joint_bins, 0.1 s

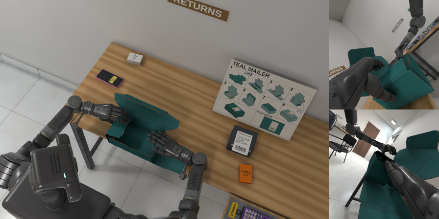R joints 31 27 -30 62 112 -73 -88, 473 -124 807, -1 59 -80, 15 80 59, 29, tips 52 104 75, 27 144 96, 4 153 102, -18 145 97, -40 123 85. L joints 24 23 -15 79 108 -70 -91, 490 103 896, 27 -69 -67, -1 70 -72, 90, tips 14 6 124, 21 -99 125, 4 -99 126, -12 -100 122, -28 -99 105. Torso joints 328. Base. Camera -139 -363 2257, 49 19 -85, 43 -90 5

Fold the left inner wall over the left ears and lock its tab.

128 128 128 128 128 128 128 78 127 129 128 128 128 128 128 128 128 128 128 128 128 128 128 128 128 128 128 128 128 128 232 128 128 128 128 128 128 128 128 128 128 128 128 128 128 128 128 128 128 128
